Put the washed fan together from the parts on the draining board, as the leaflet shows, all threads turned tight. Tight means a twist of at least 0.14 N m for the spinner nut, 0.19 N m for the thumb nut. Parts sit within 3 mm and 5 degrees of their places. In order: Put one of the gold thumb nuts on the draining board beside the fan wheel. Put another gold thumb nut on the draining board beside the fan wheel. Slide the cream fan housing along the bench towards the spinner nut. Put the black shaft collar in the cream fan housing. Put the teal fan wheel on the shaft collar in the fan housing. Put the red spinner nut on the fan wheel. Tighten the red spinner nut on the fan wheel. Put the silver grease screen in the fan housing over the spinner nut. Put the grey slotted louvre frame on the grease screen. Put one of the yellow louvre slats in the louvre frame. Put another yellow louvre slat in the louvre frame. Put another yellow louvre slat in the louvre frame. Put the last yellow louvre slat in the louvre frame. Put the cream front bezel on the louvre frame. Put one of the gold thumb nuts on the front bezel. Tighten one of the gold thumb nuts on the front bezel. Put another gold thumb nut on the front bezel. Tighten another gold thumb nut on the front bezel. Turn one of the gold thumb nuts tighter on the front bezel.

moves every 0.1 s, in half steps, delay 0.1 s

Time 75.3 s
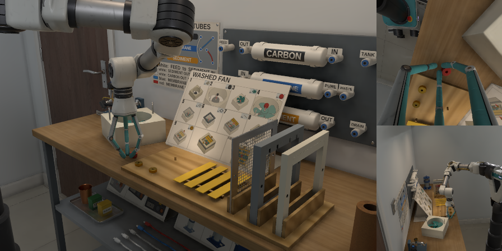C519 R448624537500600500578500563013t500487700i511506700m489507699e490511470

R507486507
R507488507
R509488507
R509492509
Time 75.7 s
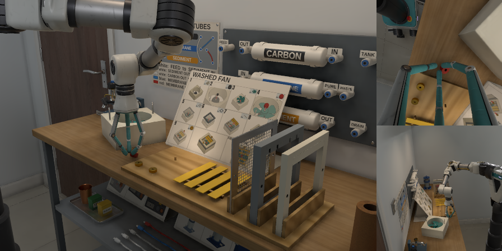C519 R449621539500600500578500563013t500487700i511506700m489507699e490510470

R511492509
R509494509
R509494509
R509496509
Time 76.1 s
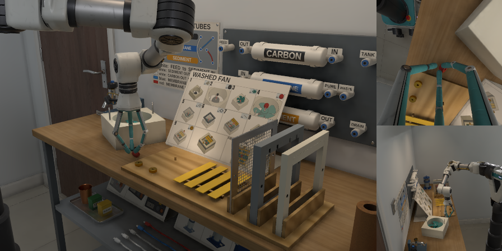C519 R452620540500600500578500563013t500487700i511506700m489507699e490510470

R511498511
R511498511
R511498509
R505494507
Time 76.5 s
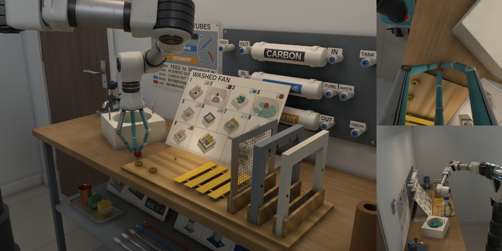C519 R454620542500600500578500563013t500487700i511506700m489507699e490510470

R504490502
hold
R498494500
hold
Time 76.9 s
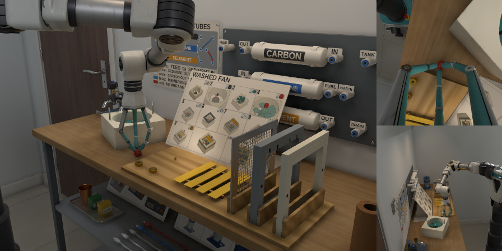C519 R455619543500600500578500563013t500487700i511506700m489507699e490509470

hold
hold
R487498493500496500500
R479498486500492500500
R472504481500488500500
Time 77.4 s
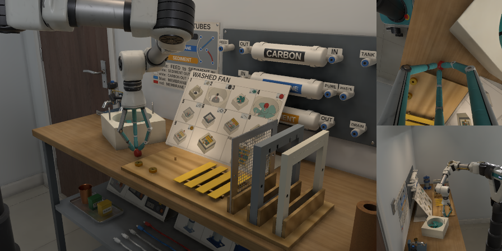C519 R454619543500600500577500564013t500487700i511506700m489507699e490509470

R474508481500490498500
R479514486e500500504
R487516493
R494516497500498500500
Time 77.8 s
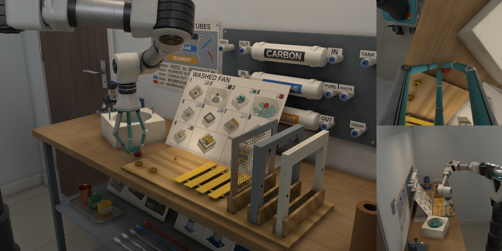C519 R451621540501600500574499567013t500487700i511506700m489507699e490510470

R498514500
R502506502
R503498506
R505490509
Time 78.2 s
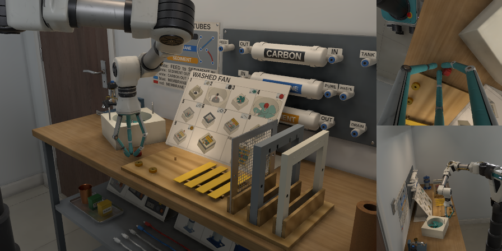C519 R451623540500600500573500568013t500487700i511506700m489507699e490510472

R507488509
R507486509
R507486509
R509488509
